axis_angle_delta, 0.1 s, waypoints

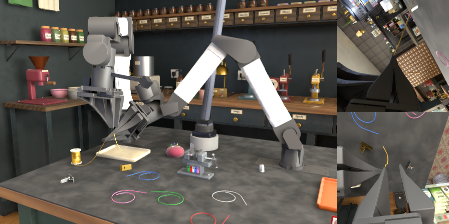R 371 -107 1010, 14 -4 -99, 97 20 13, 23. L 354 -146 958, 98 -11 -14, -1 72 -70, 0. Camera 975 381 1179, -87 -47 -18, -47 88 0

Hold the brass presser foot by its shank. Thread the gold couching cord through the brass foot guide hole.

right position: 0.0 0.0 1.1
left position: 0.0 -0.7 0.2; rotation: 0.95 0.32 0.03 0.5
